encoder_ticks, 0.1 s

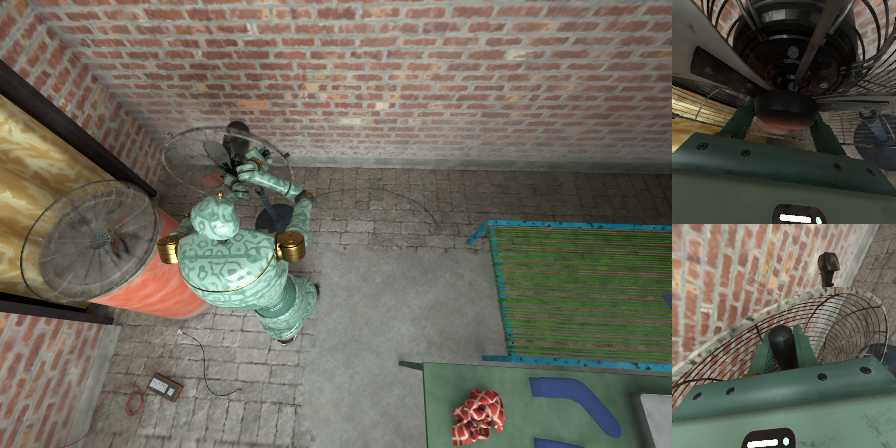R joints 67 8 -54 108 54 -146 -9, 573 -78 1191, 87 -23 -44, -50 -49 -72, 26. L joints 49 17 -62 102 27 -135 -112, 562 166 1021, 76 52 -38, -1 -58 -81, 72. Torso joints 374. Base. Camera -341 -459 2359, 40 3 -91, -1 -100 -4
2816,2142,1438,3275,2664,392,1941,26,2602,2245,1342,3210,2355,512,777,72,374,0,0,2048

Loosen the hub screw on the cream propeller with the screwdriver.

2825,2172,1406,3297,2636,443,1933,17,2601,2244,1343,3211,2354,510,778,66,374,0,0,2048
